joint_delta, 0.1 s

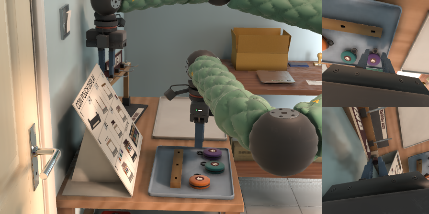R joints 104 22 -98 77 -78 89 -30, 917 -28 189, 1 0 -100, -99 10 -1, 16. L joints 86 49 -87 125 86 -91 74, 629 152 50, 1 0 -100, -4 -100 0, 35. Torso joints 469. Camera 597 1504 611, 10 -94 -33, -99 -10 1

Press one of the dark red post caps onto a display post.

R496499499498500500498484
